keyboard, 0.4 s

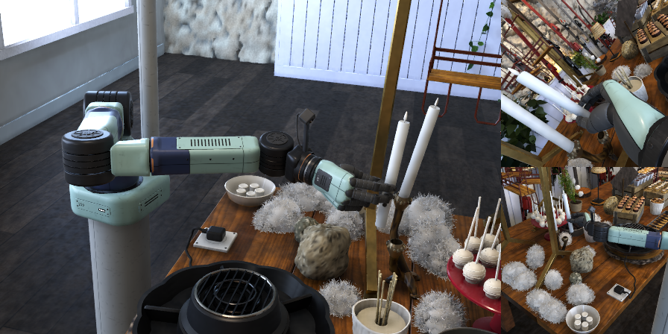R 284 504 1059, 98 18 5, 5 -2 -100, 16, tips 14 30 125, 23 61 126, 6 62 125, -10 43 56, -22 42 51. Camera 747, 2 41 91, 100 -4 0

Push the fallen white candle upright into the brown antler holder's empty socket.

> d7 f7 s2 x15
